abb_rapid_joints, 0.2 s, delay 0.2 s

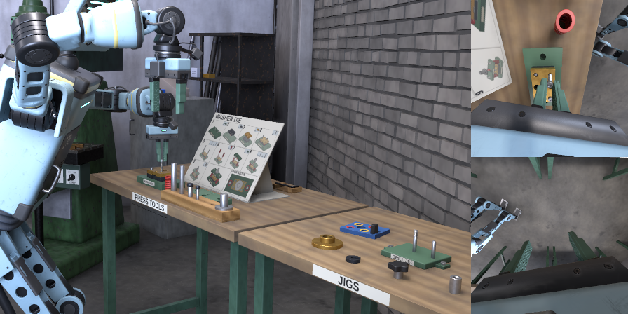R joints 12 125 26 93 124 -97 -30, 429 -455 369, 0 -1 -100, 73 -68 1, 74. L joints 97 71 -72 128 -95 94 164, 386 323 110, -1 1 -100, -95 -32 0, 12. Torso joints 422. Base. Camera 477 -2015 514, 8 98 -17, 100 -7 2
T_ROB_R: MoveAbsJ [11.7,125.0,25.8,92.8,124.1,-96.6,-30.1], vmax, fine, tool0;
T_ROB_R: g_MoveTo 73.9;
T_ROB_L: MoveAbsJ [96.5,71.1,-72.5,128.0,-94.7,94.2,164.2], vmax, fine, tool0;
T_ROB_L: g_MoveTo 11.6;
Set_torso [422.3];
Set_base [0.0,0.0,0.0];

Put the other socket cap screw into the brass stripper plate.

T_ROB_L: MoveAbsJ [95.4,71.1,-73.0,127.8,-96.0,93.1,164.1], vmax, fine, tool0;
T_ROB_L: g_MoveTo 0.0;
Set_base [-0.1,0.0,0.0];
